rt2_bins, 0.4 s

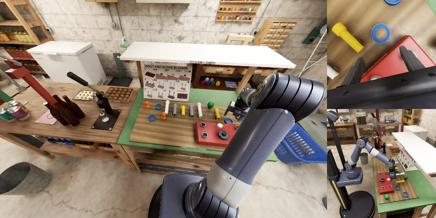R 539 -249 121, 18 -11 -98, -47 -88 1, 76. Base. Camera 20 161 703, 68 8 -73, 11 -99 0

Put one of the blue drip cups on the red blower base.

0 176 58 115 121 108 81 80 128 128 128
